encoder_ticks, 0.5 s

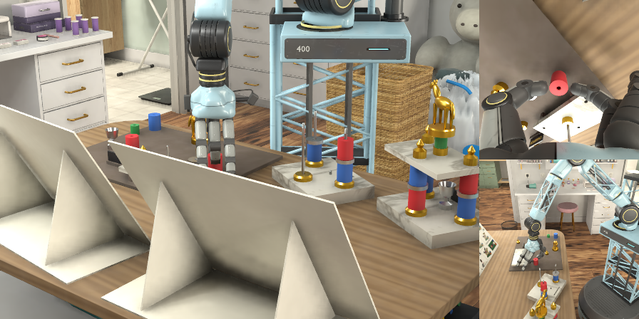R joints 38 43 19 109 -24 33 -13, 640 -245 42, 0 0 -100, 99 17 0, 38, tips 0 -32 158, 30 124 157, 0 30 160, -30 124 157. Torso joints 505. Camera 2351 1 659, -94 -10 -34, -10 99 -2
2479,2532,2267,3285,1772,2422,1905,38,0,-32,158,30,124,157,0,30,160,-30,124,157,505

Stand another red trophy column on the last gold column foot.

2476,2537,2263,3285,1769,2415,1907,28,0,-29,157,30,124,158,0,23,159,-30,124,157,505
